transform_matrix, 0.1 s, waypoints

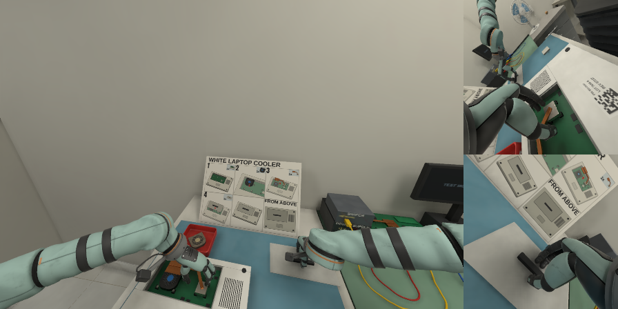R 562 -184 27, 1 0 -100, 99 -13 1, 23, tips 12 22 104, 18 58 105, 3 57 105. L 459 133 51, 3 2 -100, -8 100 2, 39, tips 13 -13 105, 18 -65 106, 4 -64 105. Base. Camera 167 8 541, 93 8 -35, 8 -100 -1
right matrix: 0.127 0.992 0.013 0.562 0.992 -0.127 0.000 -0.184 0.002 0.013 -1.000 0.027; gripper: 0.023; thumb: 0.012 0.022 0.104; index: 0.018 0.058 0.105; middle: 0.003 0.057 0.105
left matrix: -0.997 -0.075 0.028 0.459 -0.075 0.997 0.020 0.133 -0.029 0.018 -0.999 0.051; gripper: 0.039; thumb: 0.013 -0.013 0.105; index: 0.018 -0.065 0.106; middle: 0.004 -0.064 0.105
base: 0.000 0.000 0.000

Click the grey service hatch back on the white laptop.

right matrix: 0.129 0.991 0.022 0.562 0.992 -0.129 -0.002 -0.184 0.001 0.022 -1.000 0.025; gripper: 0.024; thumb: 0.013 0.020 0.105; middle: 0.003 0.058 0.105
left matrix: -0.976 -0.217 0.010 0.462 -0.217 0.976 0.031 0.142 -0.016 0.028 -0.999 0.050; thumb: 0.012 -0.014 0.105
base: 0.001 0.000 -0.001
